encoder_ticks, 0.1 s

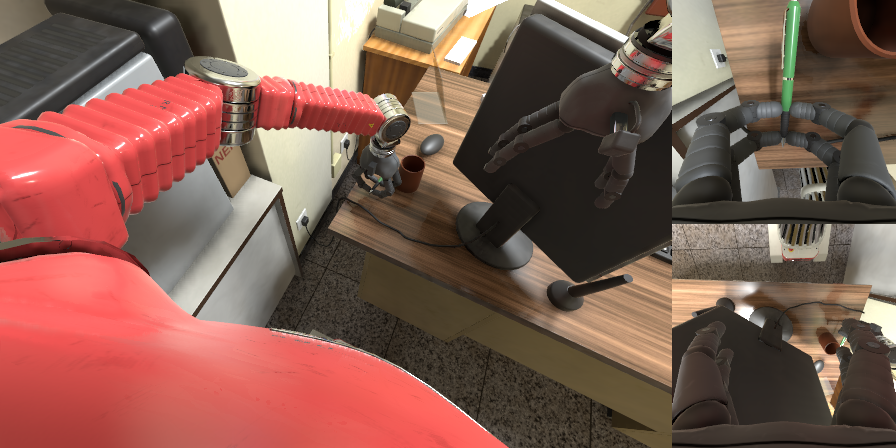R joints 91 36 -82 108 93 -98 -18, 454 -128 366, 0 0 -100, 0 100 0, 126, tips 18 -74 147, 18 74 147, -18 74 147, -18 -74 147. L joints 68 19 -98 61 -103 67 -53, 570 142 43, 0 1 -100, -15 -99 -1, 6, tips 18 13 130, 18 -10 130, -18 -10 130, -18 10 130. Torso joints 581. Camera 76 28 690, 46 22 -86, 42 -91 0
3086,2461,1113,3282,3109,937,1848,126,18,-74,147,18,74,147,-18,74,147,-18,-74,147,2822,2269,938,2741,879,2811,1445,6,18,13,130,18,-10,130,-18,-10,130,-18,10,130,581

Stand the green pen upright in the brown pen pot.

3086,2461,1113,3282,3109,937,1848,126,18,-74,147,18,74,147,-18,74,147,-18,-74,147,2827,2278,939,2764,876,2819,1486,3,18,11,130,18,-7,128,-18,-8,129,-18,8,129,581
